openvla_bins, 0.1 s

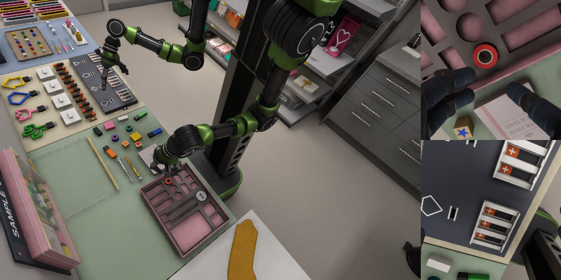R -463 -295 1080, -16 57 80, 44 -69 58, 126, tips 0 -75 146, 12 74 147, -12 74 147. L -175 125 888, -14 58 80, -99 -3 -16, 29, tips 0 23 145, 12 -23 147, -12 -23 147. Base. Camera 1730, 16 -57 -80

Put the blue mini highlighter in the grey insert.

128 128 128 128 128 128 255 128 128 128 128 128 128 128 128 128 121 112 138 124 140 146 60 128 128 128 128 128 128 128 128 128 128 128 128
